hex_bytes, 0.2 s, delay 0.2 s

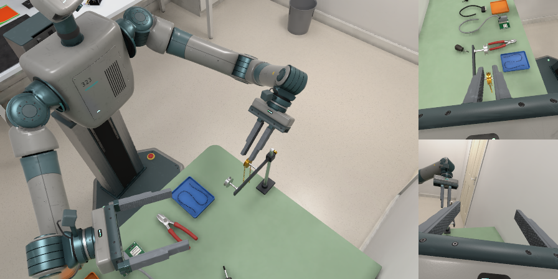R -110 661 261, 94 11 33, 34 -18 -92, 128. L 80 852 540, -48 71 -52, -73 0 69, 20. Camera 1118, -4 82 58, 100 5 0

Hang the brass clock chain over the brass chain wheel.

8008008008008008000007D39466D78987FC76C721
